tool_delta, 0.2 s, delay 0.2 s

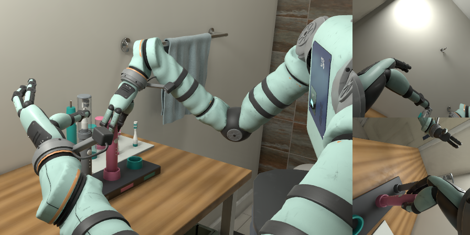R -132 338 943, -27 95 12, -40 0 -92, 21, tips 12 22 104, 17 55 106, 3 56 105. L -184 190 666, 13 -17 98, 90 44 -4, 81, tips 13 10 103, 18 -89 104, 3 -89 105. Camera 482, 1 30 95, 100 -5 0

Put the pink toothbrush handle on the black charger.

R501500503500500500485t501508498i500494498m500498499 L500500500500500500500
